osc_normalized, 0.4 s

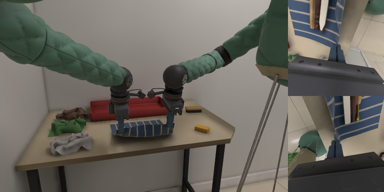R 465 117 74, 16 -9 -98, 87 -46 19, 2. L 558 296 74, 16 -9 -98, -87 46 -18, 3. Base. Camera -55 697 417, 73 -62 -28, -65 -76 0

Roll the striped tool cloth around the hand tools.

[-0.093, 0.052, -0.140, -0.094, -0.191, 0.000, 1.00, -0.101, 0.053, -0.139, -0.102, -0.202, 0.001, 1.00, 0.000, 0.000, 0.000]
